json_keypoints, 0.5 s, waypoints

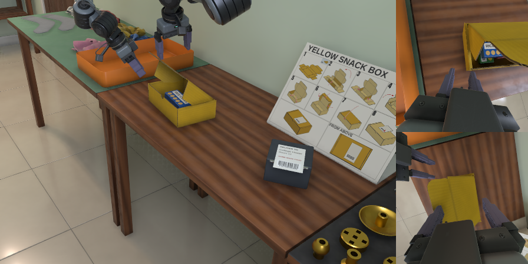R 248 23 221, 17 26 -95, 98 1 18, 94. L 172 146 113, 52 -13 -84, -25 -97 0, 35. Base. Camera -334 -1101 666, 45 73 -52, 86 -51 4
{"right": {"points": [227.7, -8.5, 335.6, 191.8, 22.5, 211.5, 304.0, 23.1, 231.5]}, "left": {"points": [109.3, 162.0, 214.4, 165.4, 119.4, 113.3, 179.1, 173.1, 113.5]}, "base": [0.0, 0.0, 0.000]}

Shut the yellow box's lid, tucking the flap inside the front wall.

{"right": {"points": [227.7, -8.4, 335.6, 191.8, 22.5, 211.5, 304.1, 23.1, 231.6]}, "left": {"points": [179.3, 206.6, 231.1, 179.4, 147.5, 120.4, 234.3, 195.8, 118.8]}}
